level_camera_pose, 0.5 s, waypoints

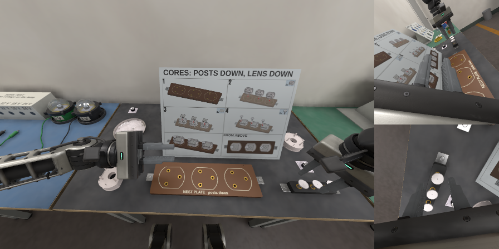R 336 339 126, 0 100 1, -48 -1 88, 40. L -44 272 166, 100 -1 1, 1 71 -70, 20. Base. Head 0 46. Camera 1213, 0 72 70, 100 0 0
R584585281500600501452499588040 L489568292600499501501571430020 B500500500 E500500

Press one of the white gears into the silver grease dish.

R584587282 E499498
